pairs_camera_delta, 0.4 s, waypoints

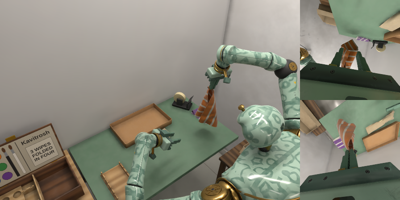R 312 -67 1198, -11 63 77, -93 20 -30, 2. L 127 189 1212, 74 1 67, -58 -50 64, 40. Base. Camera 1087, -4 -77 -64

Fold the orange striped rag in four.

R: position x=+0 y=+0 z=+0 rotation rx=+0.0 ry=+0.0 rz=+0.1 grip=-2 | base forward=+0 left=+0 turn_left=+0.0
